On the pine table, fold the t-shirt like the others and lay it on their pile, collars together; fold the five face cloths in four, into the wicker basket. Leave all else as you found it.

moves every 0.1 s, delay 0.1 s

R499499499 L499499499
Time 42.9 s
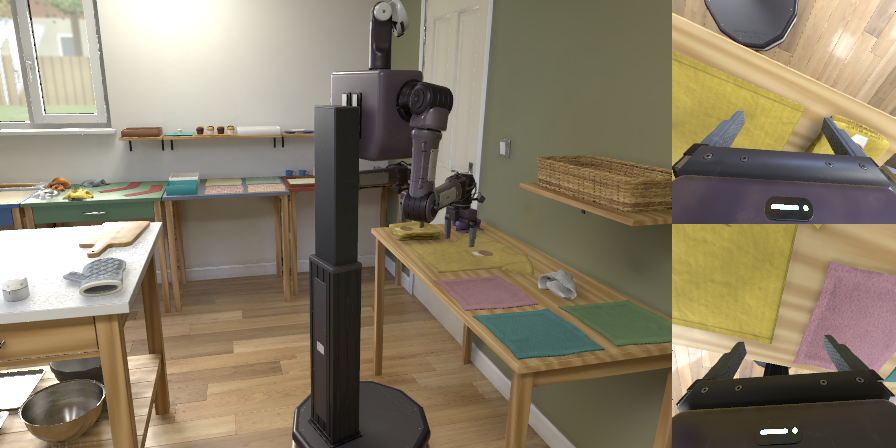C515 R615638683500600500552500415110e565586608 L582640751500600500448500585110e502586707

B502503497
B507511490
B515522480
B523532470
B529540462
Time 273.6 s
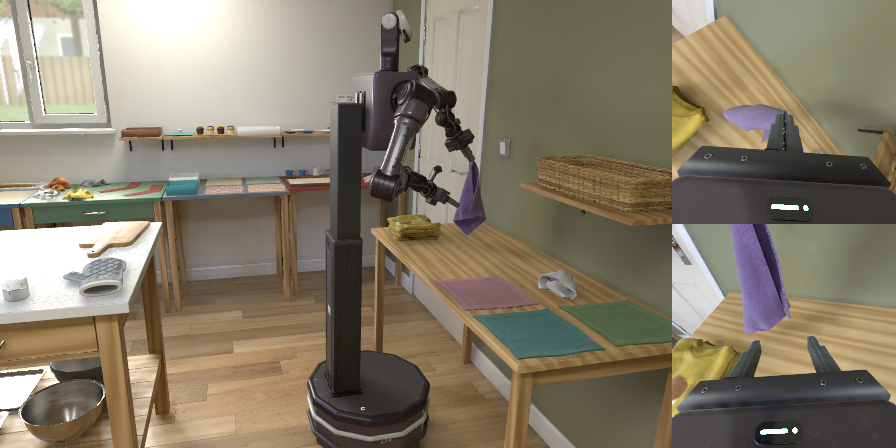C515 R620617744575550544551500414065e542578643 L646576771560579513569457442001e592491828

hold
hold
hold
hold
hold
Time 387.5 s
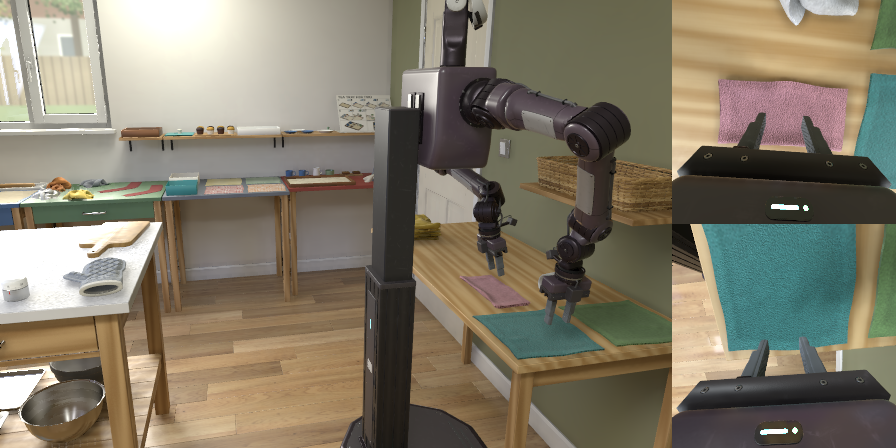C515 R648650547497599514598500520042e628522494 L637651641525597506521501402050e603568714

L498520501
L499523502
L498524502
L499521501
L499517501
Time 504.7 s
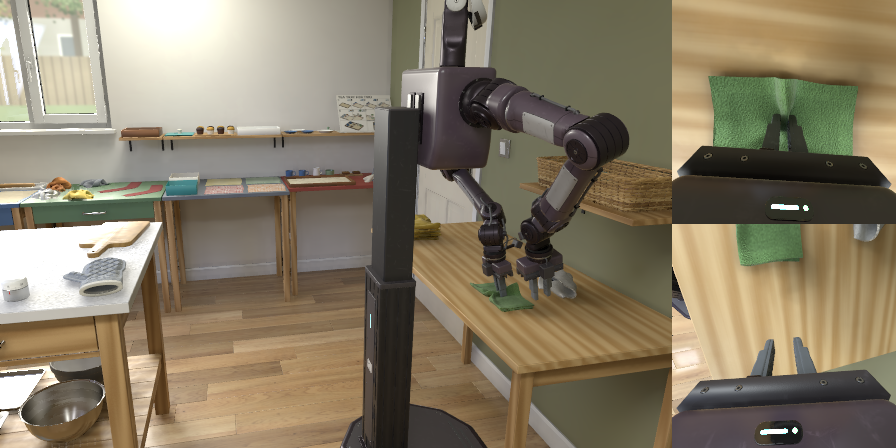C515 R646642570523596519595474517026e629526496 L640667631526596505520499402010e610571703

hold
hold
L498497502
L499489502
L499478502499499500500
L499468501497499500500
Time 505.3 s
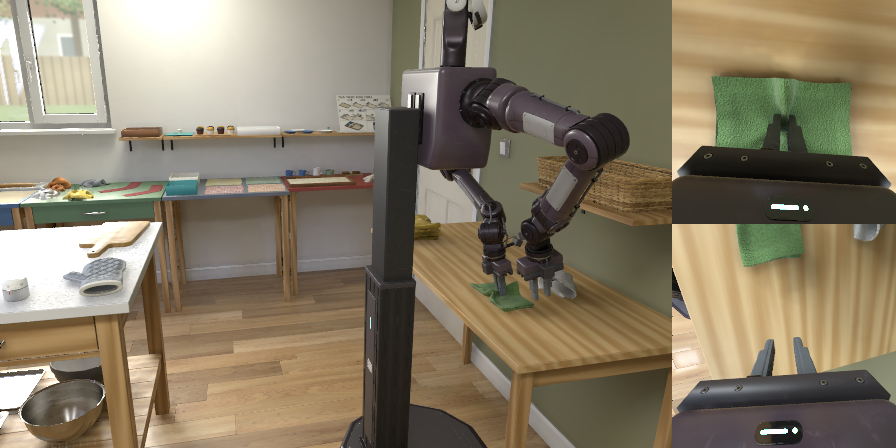C515 R646642570523596519595474517026e629527496 L640665631526597505520499402008e609571704

L498463499497500499500
L499461499497500499500
L502461497494500498500
L505461494491500498500
L509462491490500498500
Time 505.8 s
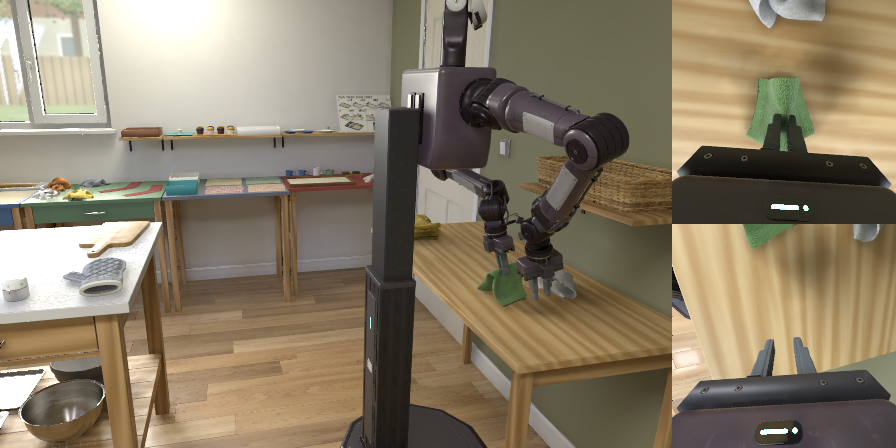C515 R646642570523596519595474517026e629526496 L640645630527596498520492402008e602571710

L511462490490500498500
L511462489490500498500
L510463490491500498500
L506470493
L504477495e518501487
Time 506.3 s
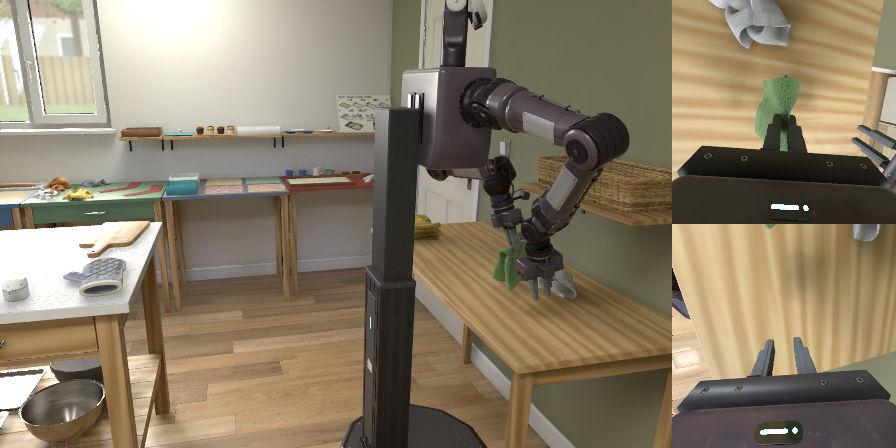C515 R646642570523596519595474517026e629526496 L646624625531593480520474406008e600572710

L503481495499500500500e533487495
L503481496e551467506
L504476496e563450507
L505470496e563439501
L504465496e554435495
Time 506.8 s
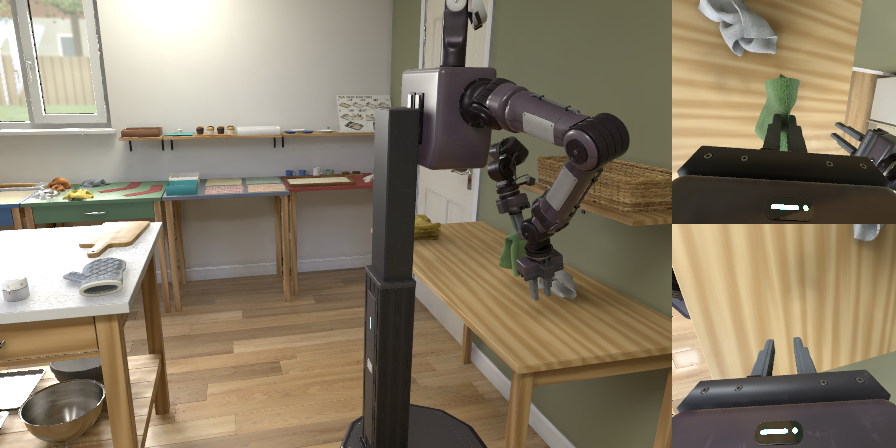C515 R646642570523596519595474517026e629526496 L649612621531593479519472406008e621560709

L504462494e542438491
L504461494e531441489
L504460494500499500500e524445490
L504460495e516449490
L505460495e510449492
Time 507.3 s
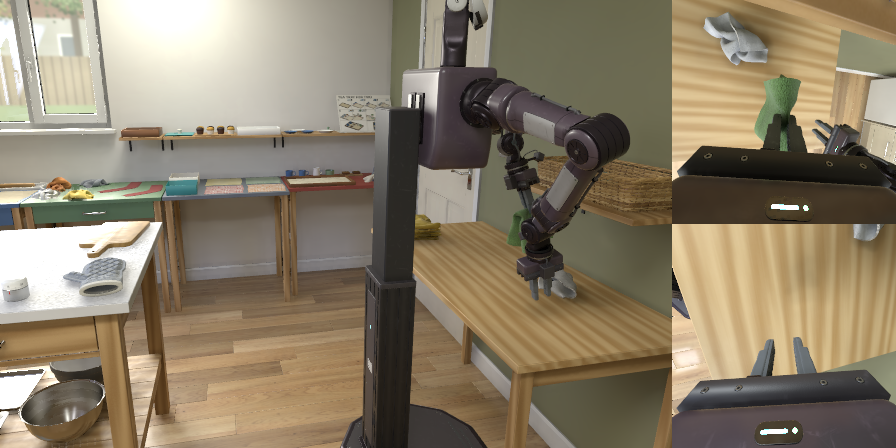C515 R646642570523596519595474517026e629526496 L652592618531593479520472406008e643527704

L506460495499500499500e505450495
L506460495e500450496
L505461494499500498500e496449497
L506461495499500498500e492452498
L506460496499499498500e488454499
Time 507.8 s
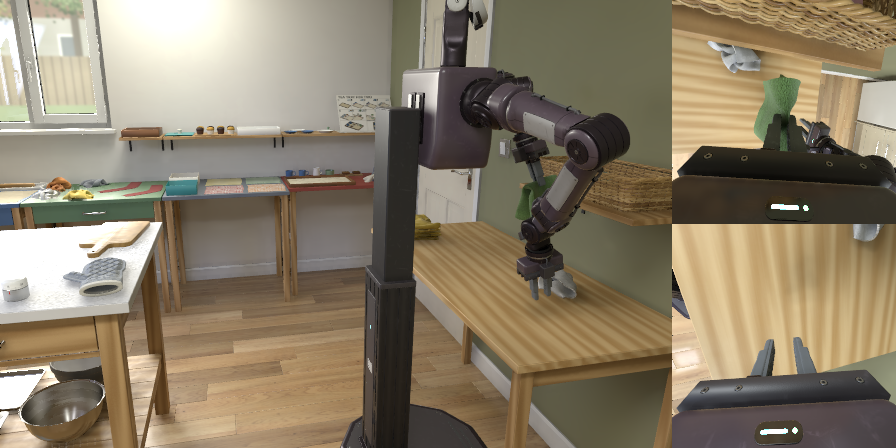C515 R646642571523596519595474517026e629526496 L656570615533592479520472406008e645498701

L506460496499499498500e484455500
L506460495498500498500e480456500
L506460496498500498500e477459500
L506460497499499498500e476462499
L506460496499499498500e480472499
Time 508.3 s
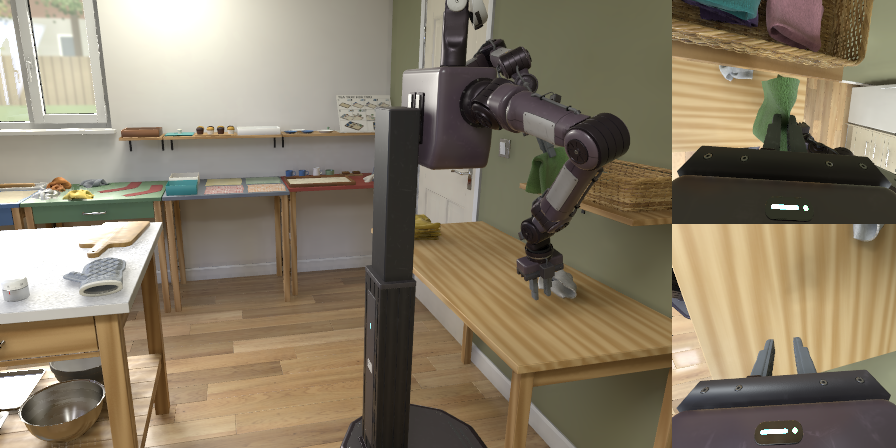C515 R646642570523596519595474517026e629526496 L660549612536591478519470407008e635473700

L505461496e486482499
L505463497499500498500e487485499
L505469499e484482499
L503478499499499499500e486485498
L500487500499499499500e493493499
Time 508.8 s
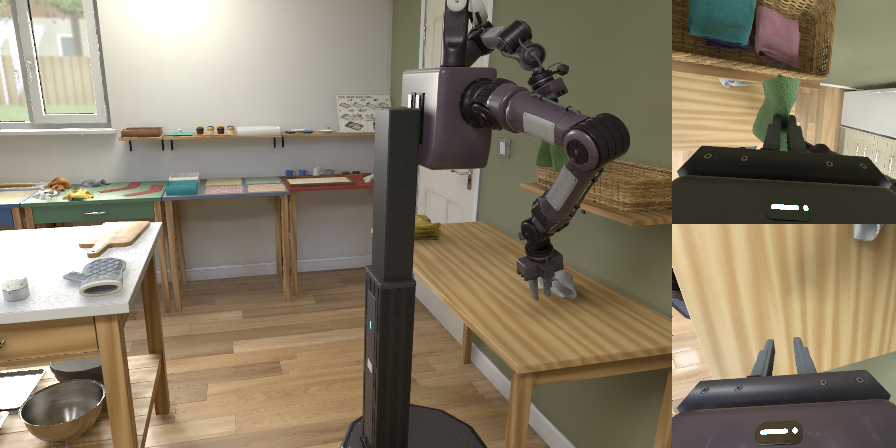C515 R646642570523596519595474517026e629526496 L664528610539589478519468407008e625461699

Le498498500
L499499501
L499500501
hold
hold
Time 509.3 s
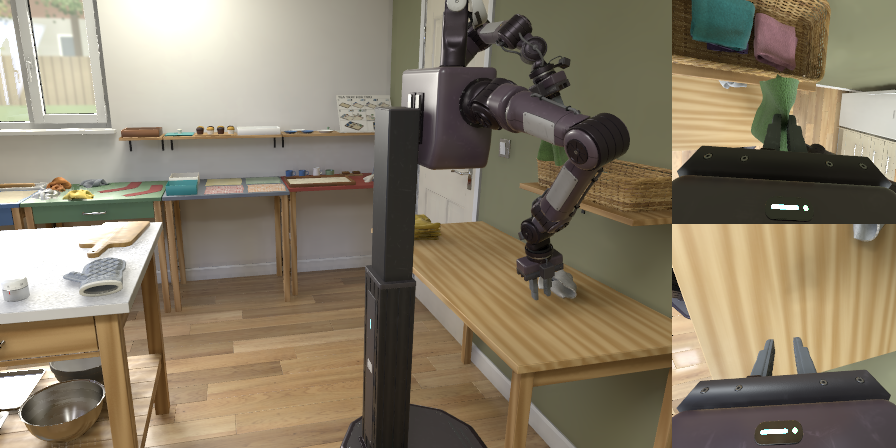C515 R646642570523596519595474517026e629526496 L664525610540589478520468407008e623458699

hold
hold
hold
hold
hold
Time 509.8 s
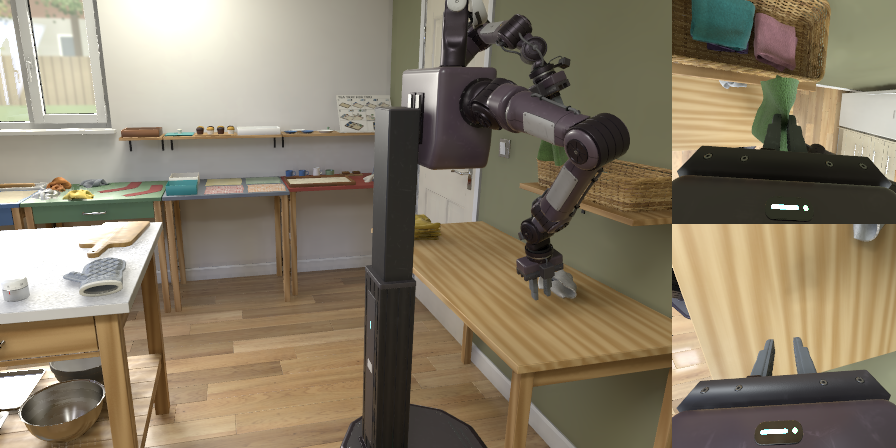C515 R646642570523596519595474517026e629526496 L664525610540589478520468407008e623458699

hold
hold
L506496499499500499500
L515493496498500498500
L526490493496499497500
L535488491495499496500
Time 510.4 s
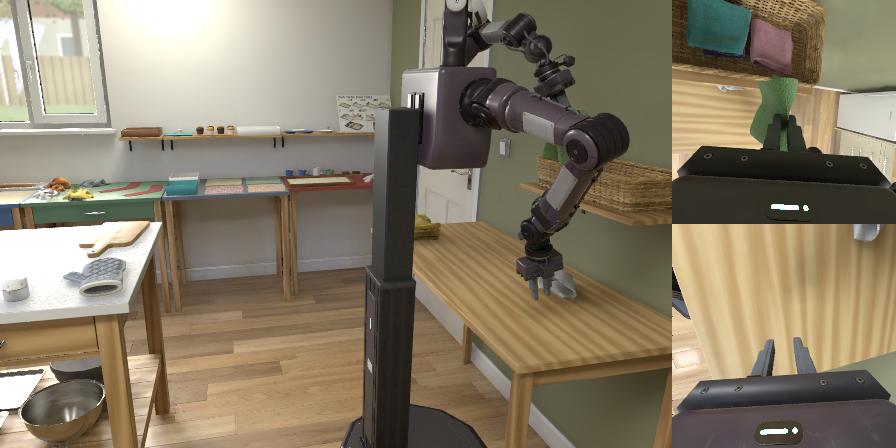C515 R646642570523596519595474517026e629526496 L669524609541588476519466408008e624459698

L541488491495499495500
L543490492495499495500
L544494492495499497500
L544497493496500499500e512507485
L544500494497501501500e512508483
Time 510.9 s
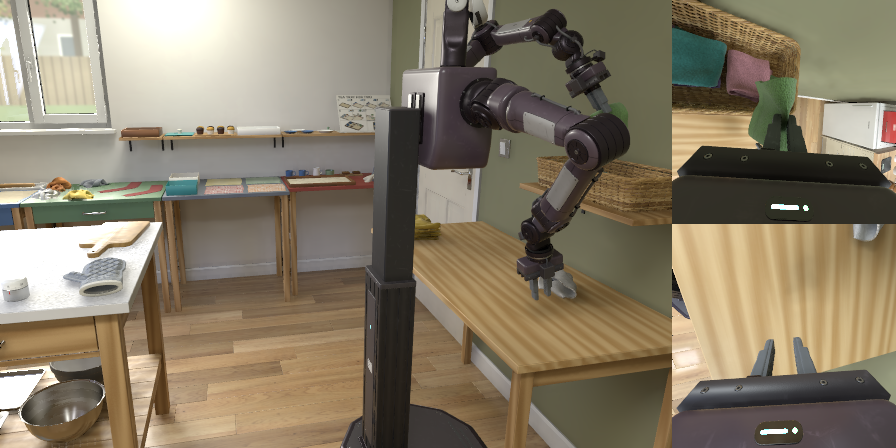C515 R646642570523596519595474517026e629526496 L693519603546583470519458411008e629462693

L543502495496502502500e515511481
L541505496496501502500
L538506497497501501500
L528505499498501501500
L517503499498501501500
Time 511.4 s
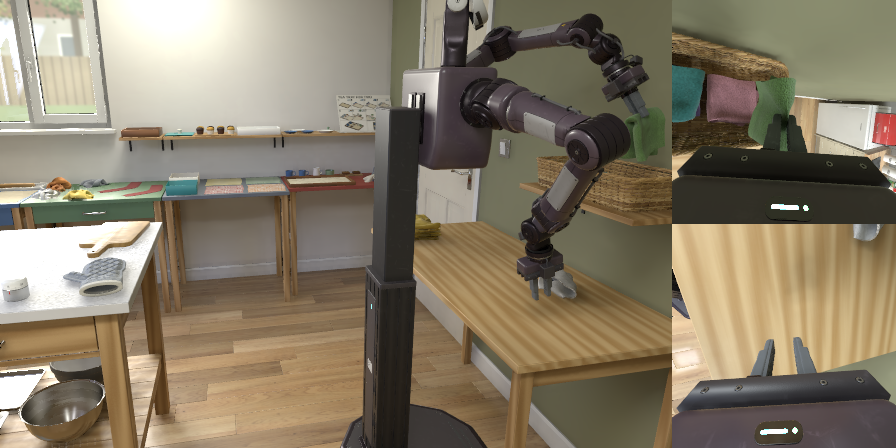C515 R646642570523596519595474517026e629526496 L716522600542584465518454413008e636467683

L507501501
L500499501
hold
hold
hold
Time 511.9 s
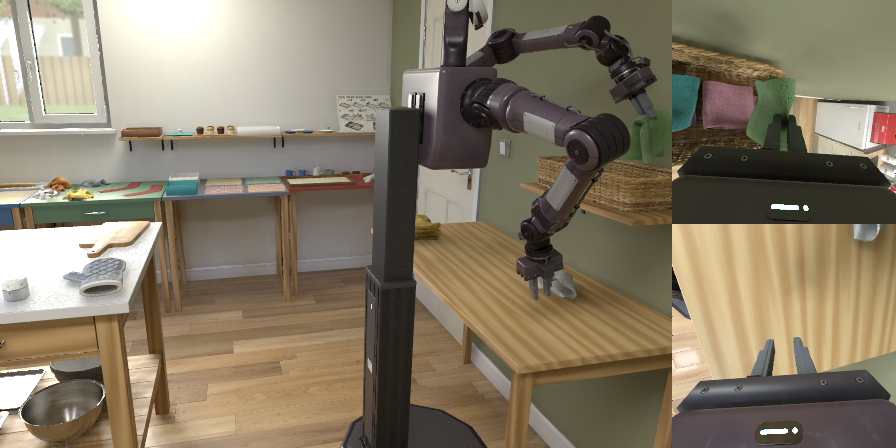C515 R646642571523596519595474517026e629526496 L720523600541584464518453413008e638469680

hold
hold
hold
L498506501499500500500
L498513501499500501500
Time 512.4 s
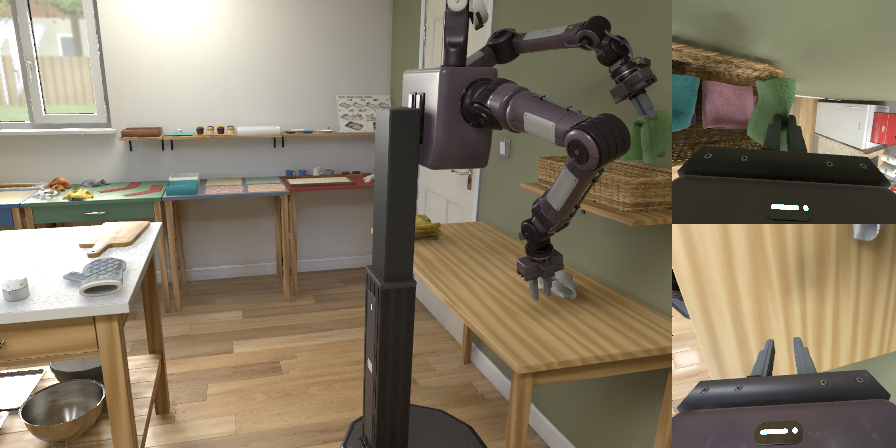C515 R646642570523596519595474517026e629526496 L720523600541584463518453413008e638469680

L499521500499501502500
L499525499499502502500
L499528498499501502500
L499527496499501502500
L499526492500501502500
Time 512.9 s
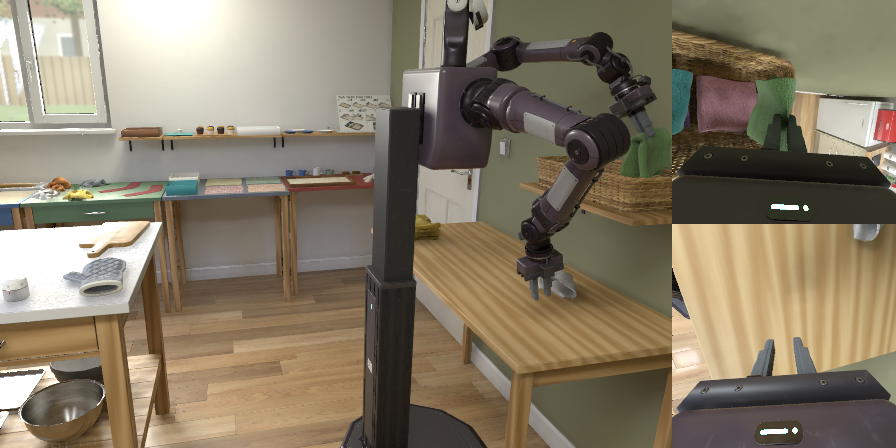C515 R646642571523596519595474517026e629526496 L720536599537585462518453414008e641475681

L500524489
L501518490501500500500
L500513492
L499506496500500501500
hold
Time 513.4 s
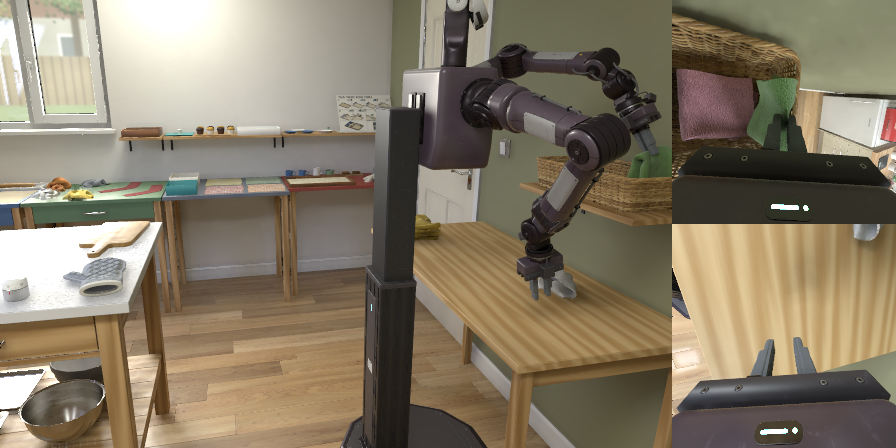C515 R646642570523596519595474517026e629526496 L721547593535586463518455413008e645481675

hold
hold
hold
hold
hold
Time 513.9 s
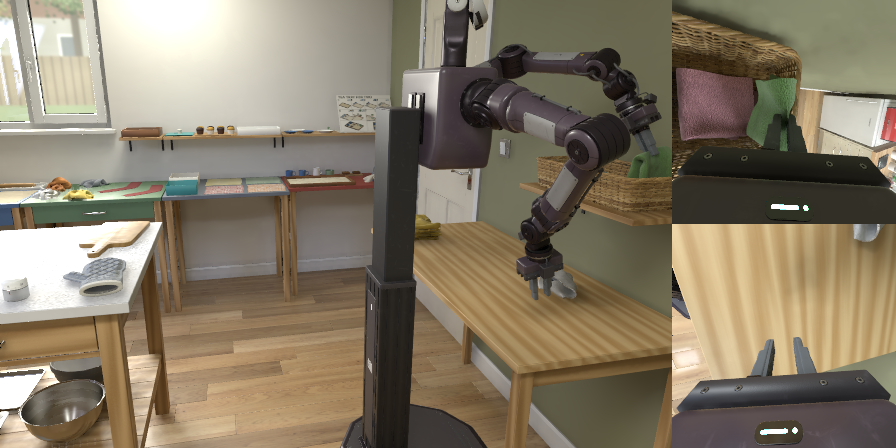C515 R646642571523596519595474517026e629527496 L721547594534586463519455413008e645481675

L497498501
hold
hold
hold
hold
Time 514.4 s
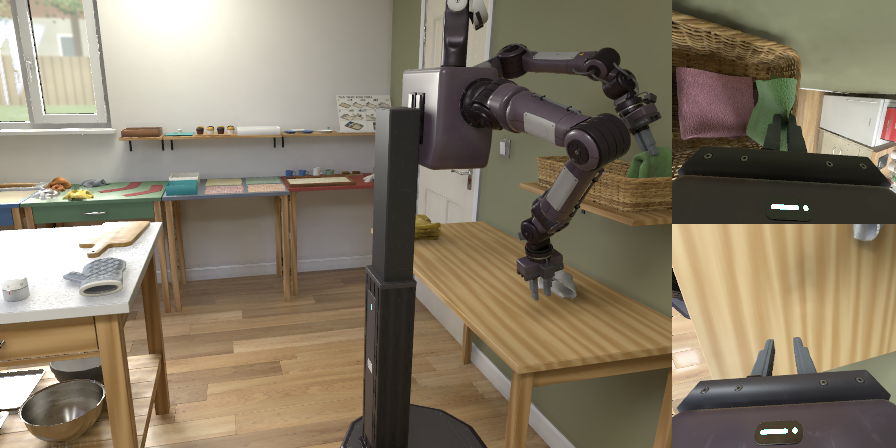C515 R646642570523596519595474517026e629526496 L721547594534586463519455413008e645481675

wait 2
L498503501
L498506502
L498509505
L497510507
L496509511498500499500
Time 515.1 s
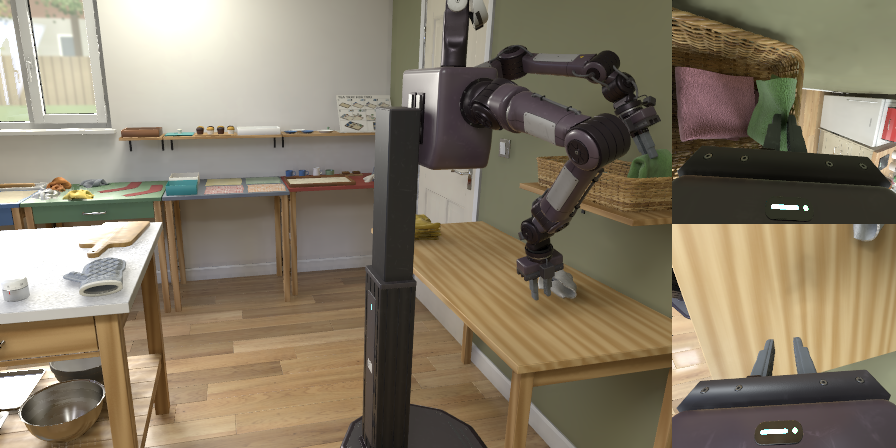C515 R646642570523596519595474517026e629526496 L721550594534586463519455413008e645482676

L496507514
L495505517498500500500e499502516
L494505518497500500500e498501518
L494506517e498504519
L495506516498500499500
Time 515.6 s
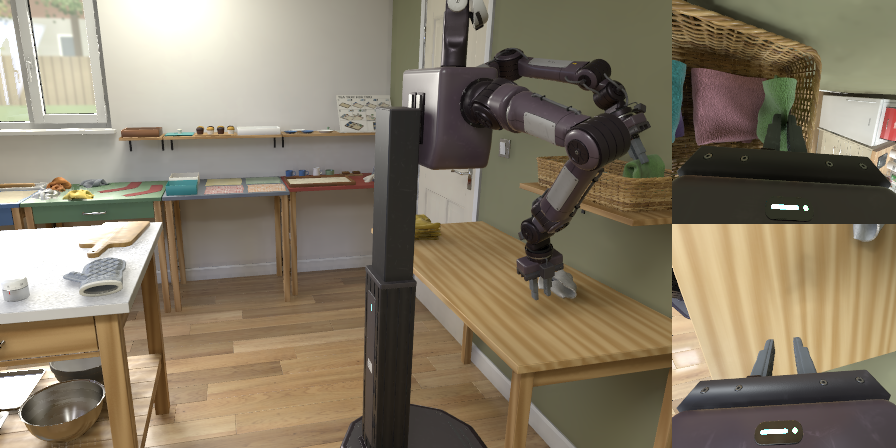C515 R646642571523596519595474517026e629526496 L720554601535585460518452414008e645484686

L496506515497500499500
L495507515497500500500
L495506515498500500500
L496505514498500499500
L496504511498500499500
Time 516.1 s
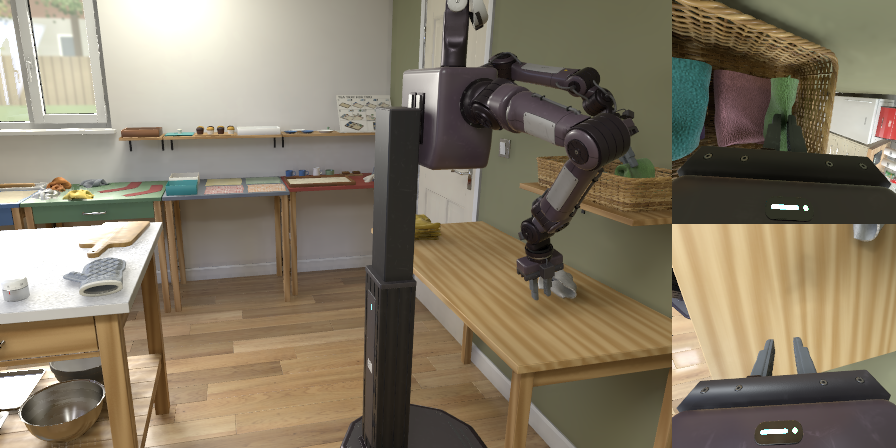C515 R646642571523596519595474517026e629526496 L718558609536583457518449416008e643486696

L496503507
hold
hold
hold
hold
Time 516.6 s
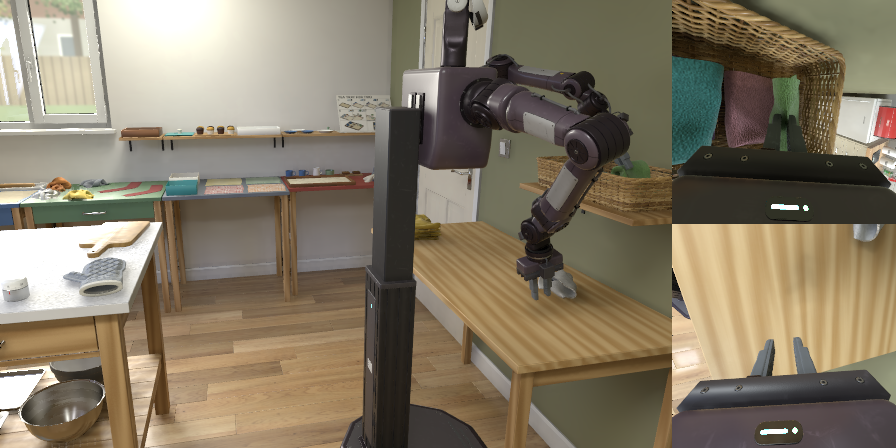C515 R646642570523596519595474517026e629526496 L717560612536582456518447417008e642488699

hold
L499499502499500500500
L498500503
L497502506
L497505509498500499500
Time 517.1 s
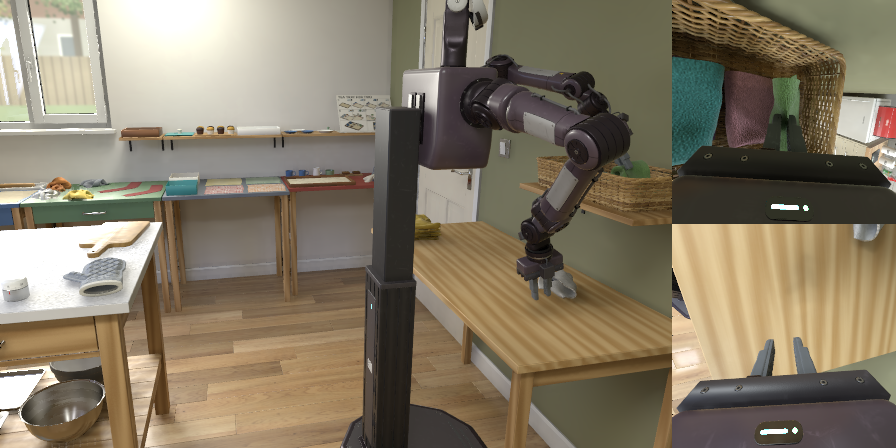C515 R646642570523596519595474517026e629526496 L717560613536582455518447417008e642488700

L496508512
L495510514498500500500
L496511513498500500500
L496512512498500499500
L496513511498500499500
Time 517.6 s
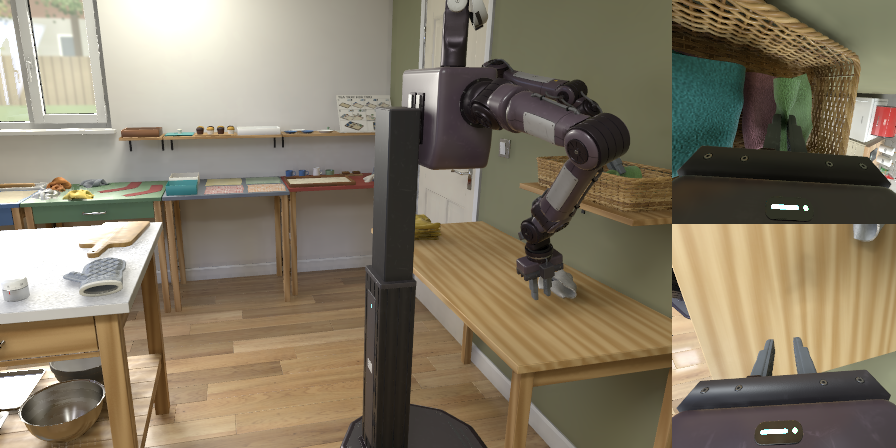C515 R646642571523596519595474517026e629526496 L716565619537580453517444419008e641491706

L497512509498500500500
L497509507
L497506504
L498503502
hold
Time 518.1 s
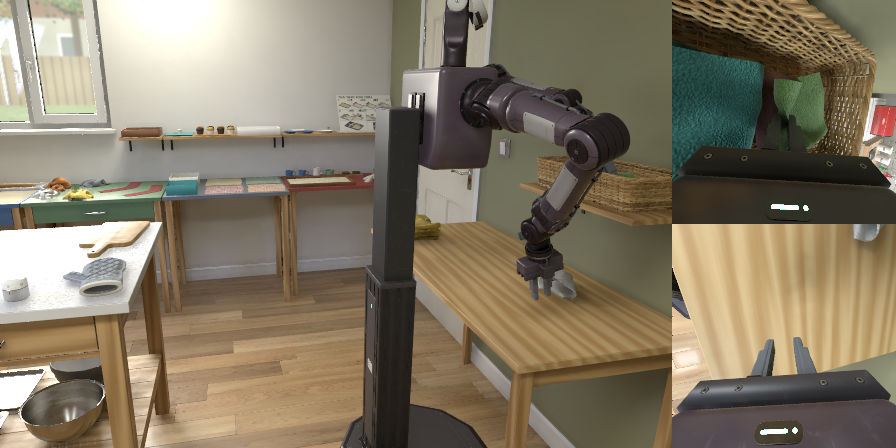C515 R646642571523596519595474517026e629526496 L715571623537579451517443420008e640495710

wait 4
L498499501500500500520
hold
hold
L499499501
hold
hold
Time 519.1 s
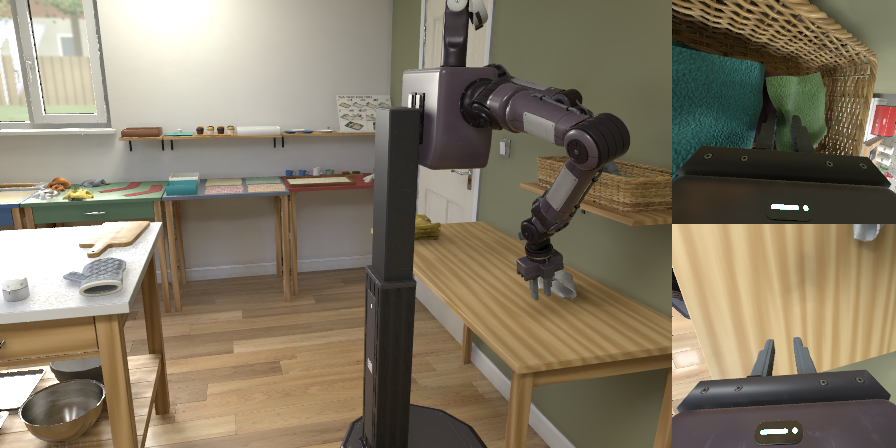C515 R646642570523596519595474517026e629526496 L715571623537579451517443420028e640495710

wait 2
L498499501
L497498503
L496495506e497495503
L494491510
L491488514
L490484513
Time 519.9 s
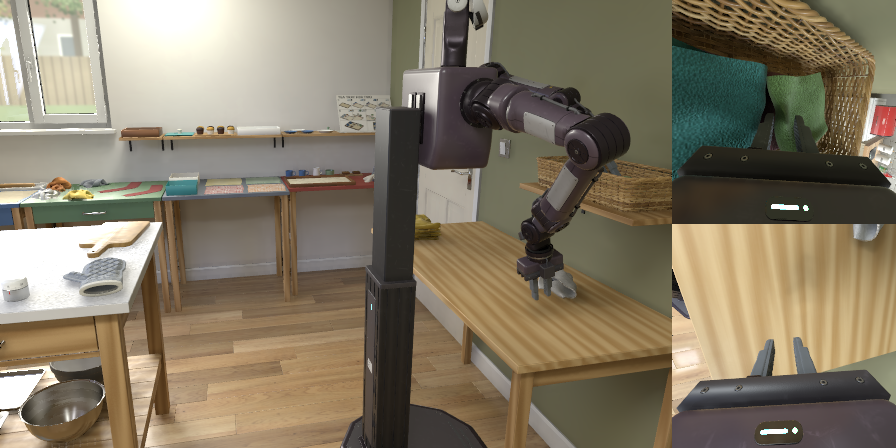C515 R646642570523596519595474517026e629526496 L714569625537579451517443420028e638493712

L491481510501500500500
L494480506502500500500
L495480503504500500500
L496478502506499501500
L496477501506499501500
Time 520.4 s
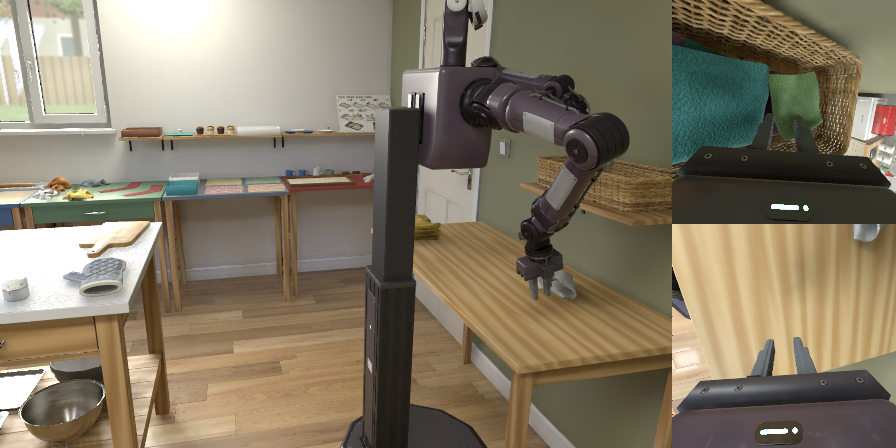C515 R646642571523596519595474517026e629526496 L711559629537581454517445418028e634488715

L497476502506500501500
L497476503505500501500e498481488
L497479502504500500500
L498485502503500500500
L498491501502500500500
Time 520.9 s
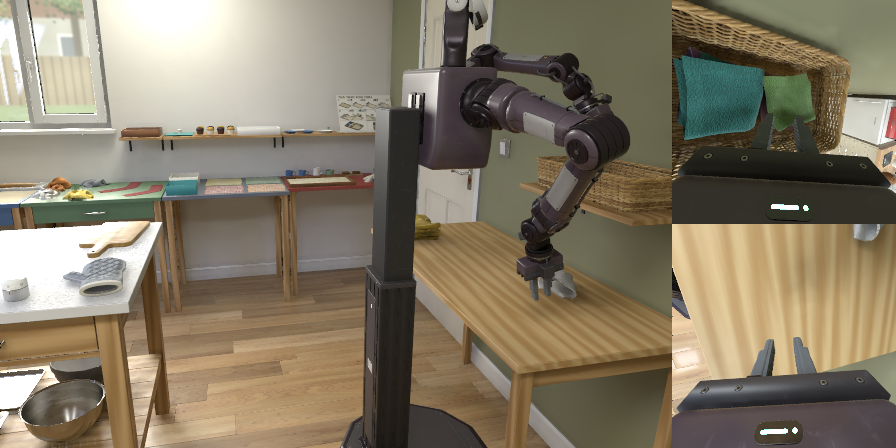C515 R646642570523596519595474517026e629526496 L710547630536586463518454413028e632478710

hold
hold
hold
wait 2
L499499502
hold
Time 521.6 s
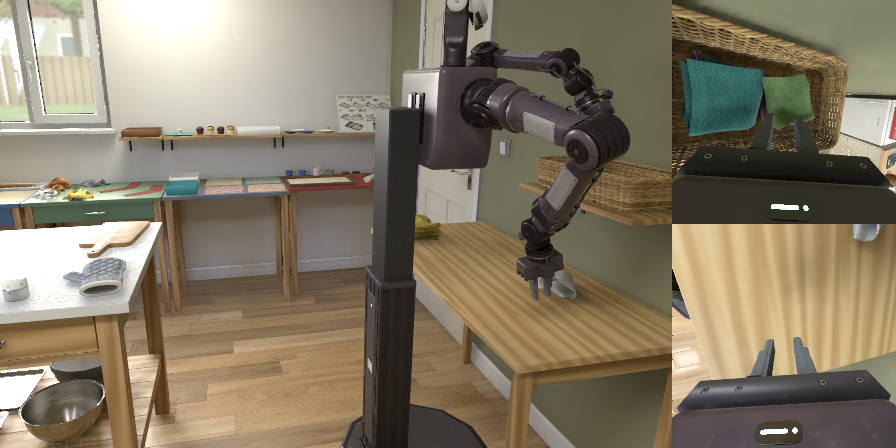C515 R646642571523596519595474517026e629526496 L709545630536586464518456412028e632476709

hold
hold
R499499500500500500514 L489497502500498501512
L478494503500495503500
L466491505500493505500
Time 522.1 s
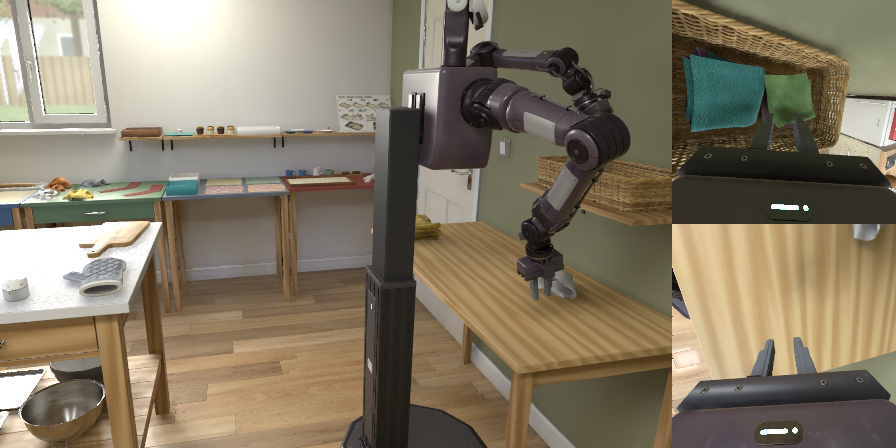C515 R646642570522596519595474517026e629526496 L707544630536587465521456413028e632476710

L456492506501490507500
L452494507501488508500e487491509
L452496508500488509500e487492509
R499500501 L455499509500487509500
L457502509500486509500
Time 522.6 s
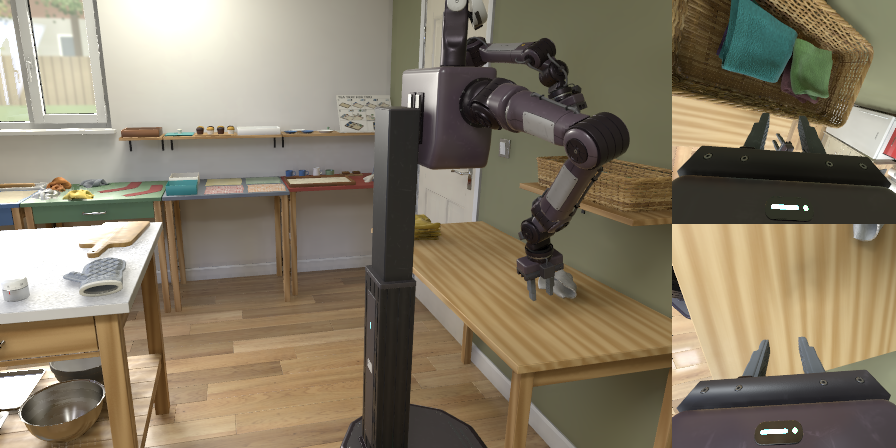C515 R646642570522596519595474517040e629526496 L684541634530591472544461419040e624472716

R500499502500501499500 L459508509500484508500
R501499504500501498500 L460515509500483508500
R502500506500500498500 L460524509500483508500
R503500507500500498500 L462531509500482507500e501508506
R504499508 L466535509499482507500e503510504
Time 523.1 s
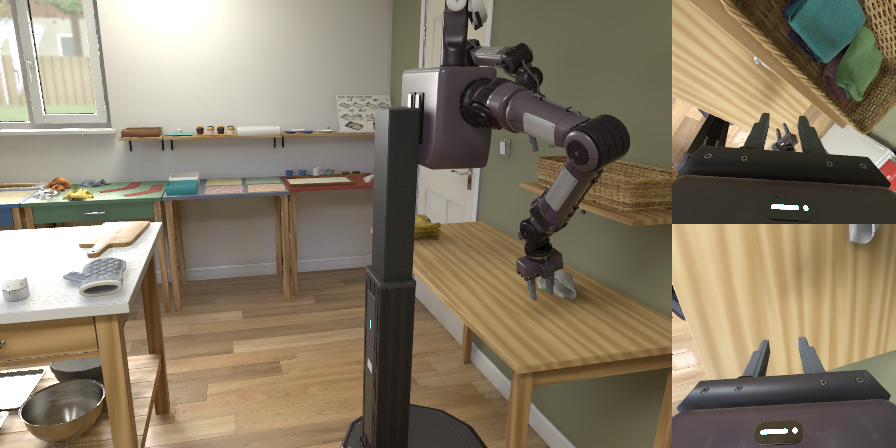C515 R647642572525595519595472516040e630527496 L662550638524595481572469437040e621474721

R504499509500500498500 L471538510499482507500e507514502
R505499509500500498500 L478539511499482507500e509517503
R505500510501500498500 L485539512499483506500e509519503
R507499512501501497500 L491540513498484503500e507521505
R508499513501501497500 L494541512498485500500
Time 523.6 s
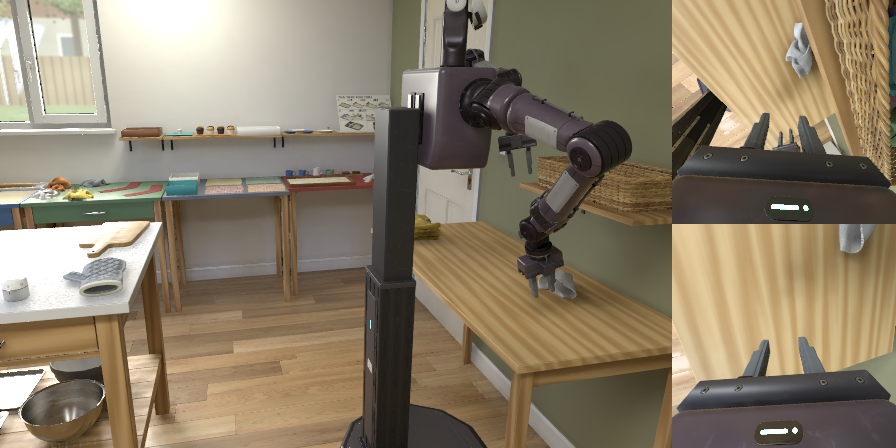C515 R650642577528594520594469516040e632530498 L651571644518597486591478466040e624482723

R510499515501501496500 L495544512498485498500
R512499517501500496500 L496546512497485498500
R512499519502500496500e513509511 L496547512497485498500
R513500520502501496500 L497548511497485498500
R514500519501501496500 L497547511497486499500e501532505
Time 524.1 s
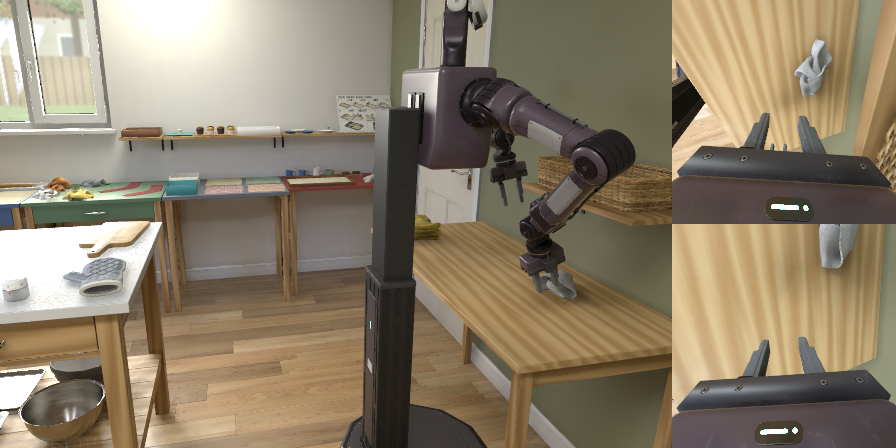C515 R657642586535591522591462514040e637535502 L649597650524596487597475495040e628498726

R514499519501501496500 L498546511498486498500e499532504
R515499519501501496500 L502544510499489494500e498532504
R516501519502500496500 L507543510499492490500e489537508
R517502519502500495500 L514541512499493488500e478542514
R517502520502501495500 L518540514500493488500e473543515
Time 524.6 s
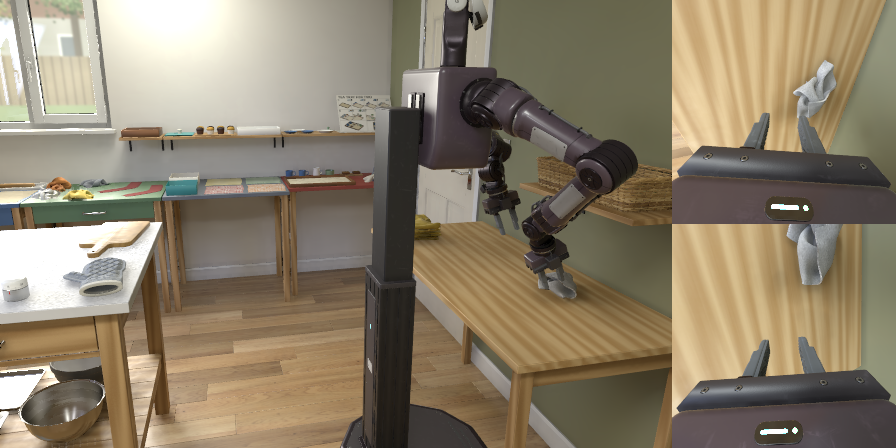C515 R666642596542588524589455511040e643541509 L651622655536593490592465516040e626517729

R517503520502501496500 L522537515501493488500e476539508
R516503518501501496500 L523533514500494489500e481533502
R512502514501501497500 L519525510500496491500e488524499
R508502509501500498500 L514516506500497493500e497514497
L508506501
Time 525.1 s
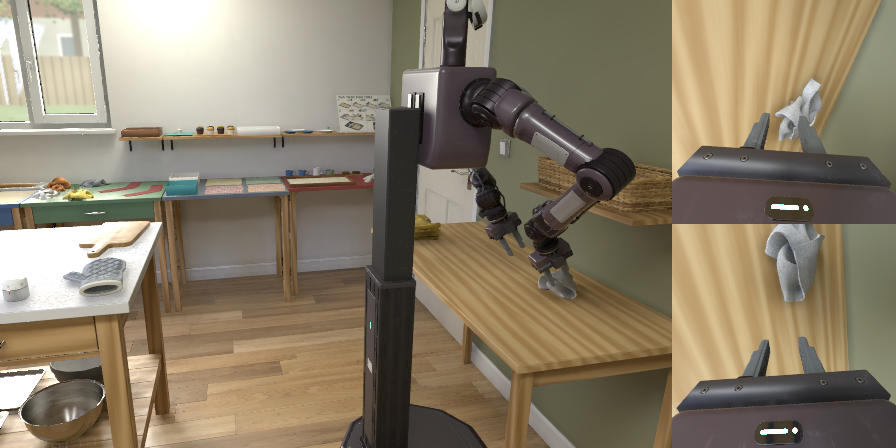C515 R675644606548584525585449509040e648547517 L662641663553585497582449526040e615536732

R500499500500500499500
R499499499
hold
hold
hold
R499500499 L500500499
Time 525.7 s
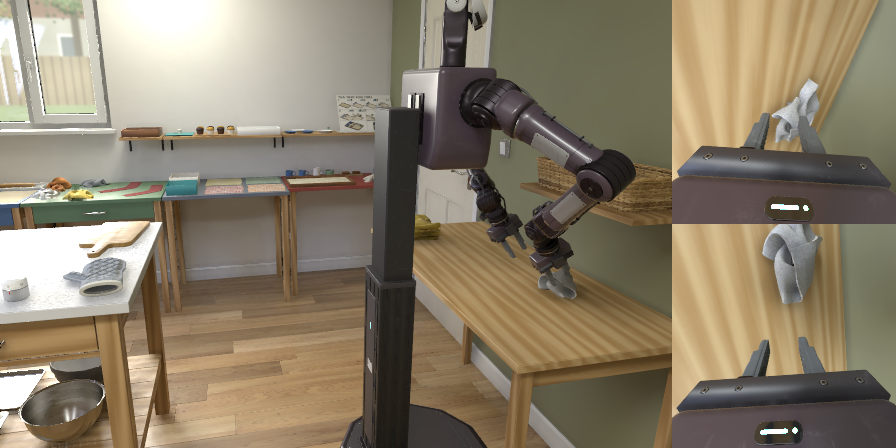C515 R676644606549583526585448509040e648547518 L663641663555583497581448527040e616538732

hold
hold
hold
L500500499502502500492
L500500497504505499500
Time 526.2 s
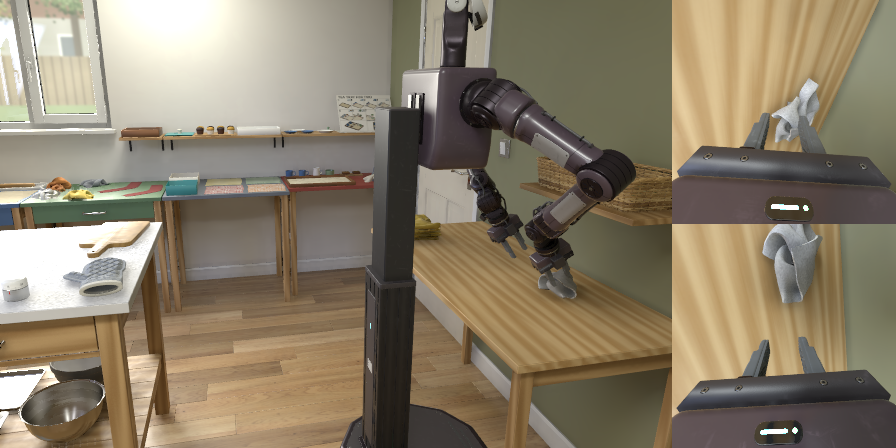C515 R676644606549583526585448509040e648547518 L663642662555583497581448527040e616538731

L501501495507509499500e505504494
L501502494510512499500e504507493
L501503494512513498500e509505490
L500504493513514498500
L501504493513514498500
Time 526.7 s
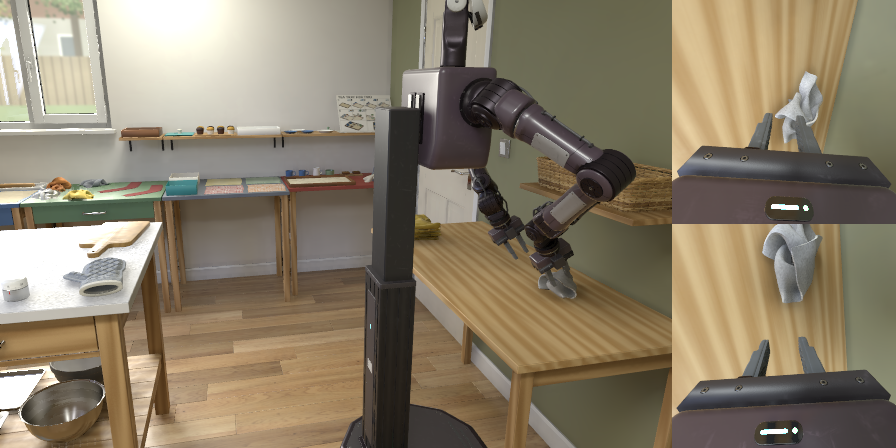C515 R676644606549583526585448509040e648547518 L664643660556583499583444504032e619539728

L502504494513514498500
L502504494513514498500
L501505494513514499500
L501506494512514499500
L502505494512514498500
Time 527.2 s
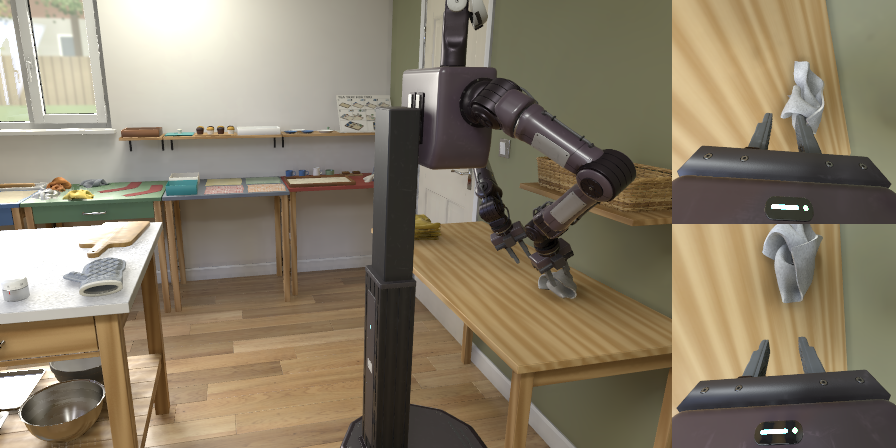C515 R676644606549583526585448509040e648547518 L666646656559580504577445467032e628540720

L501505494513514498500
L501506494514513499500
L502507495514513500500
L502507495514513500500
L502507496514513500500
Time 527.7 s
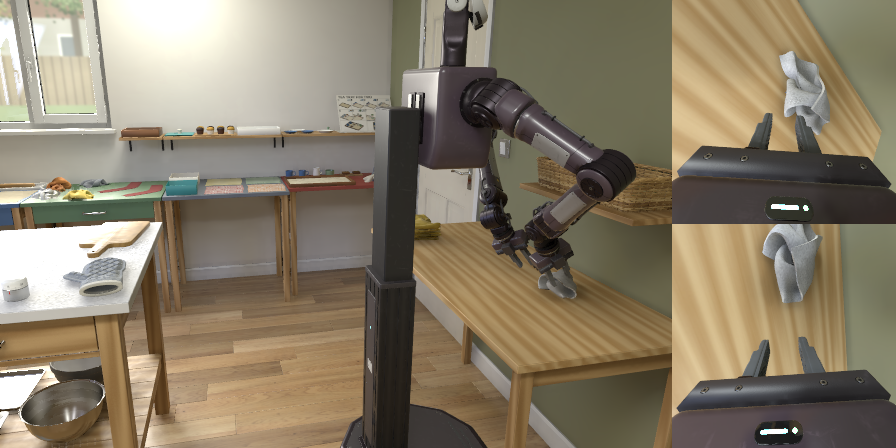C515 R676644606549583526585448509040e648547518 L667649653563578508563456436032e635541710

L503508496514513500500
L504508496513513499500
L504508496513513499500
L505509496514513500500
L505510496514512500500
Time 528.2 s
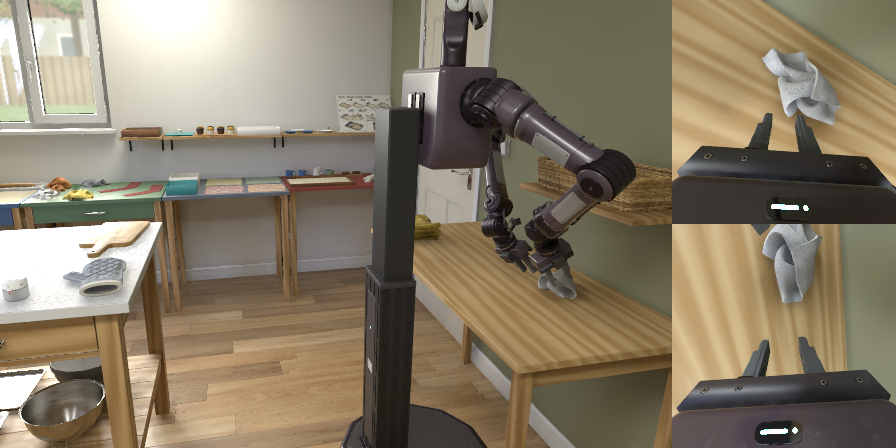C515 R676644606549583526585448509040e648547518 L670654650566574512543476413032e639543699

L504509497513512500500
L503508497512511500500
L503506498509509499500e504502482
L502504499506506500500e503501486
L501501500
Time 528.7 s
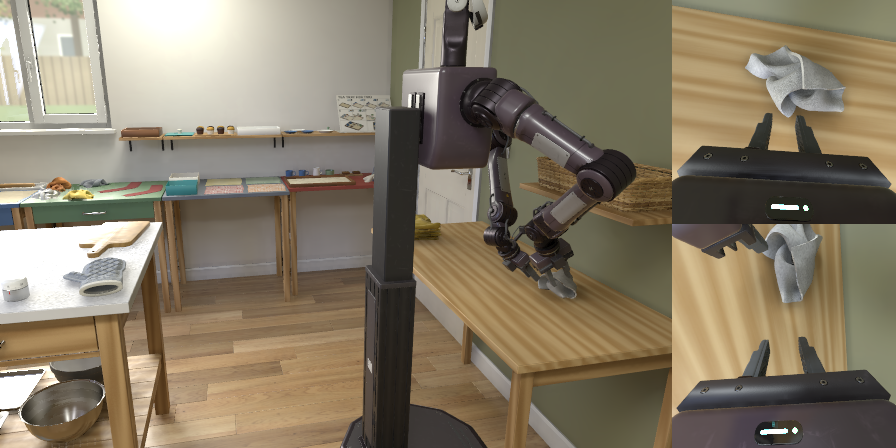C515 R676644606549583526585448509040e648547518 L672659648569571514523497403032e641545689

L499500500
hold
L499500501500500499500
hold
hold
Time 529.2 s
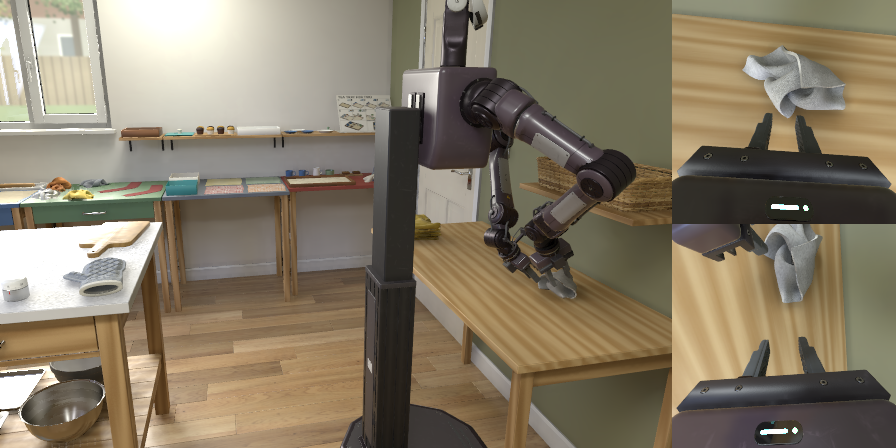C515 R676644606549583526585448509040e648547518 L673660648570570515521500402032e641546687

L502502502
L505505503e498503502
L507507504e496505504
L509509505e496506504
L511508504e496507503
